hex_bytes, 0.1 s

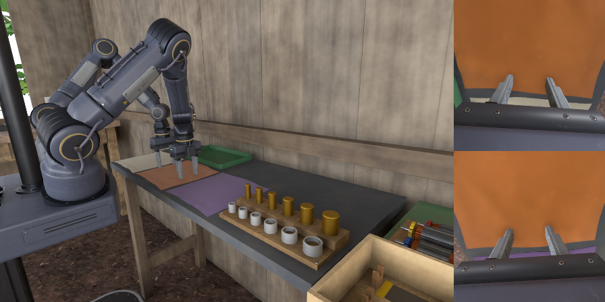R -169 338 959, 0 100 0, 79 0 62, 54. L -283 337 1105, 0 100 0, -79 0 -62, 55. Base. Camera 359, -2 26 97, 100 6 0

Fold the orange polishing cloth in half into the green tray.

8087F78108008008008177FE7FE8118008008007EF800800800
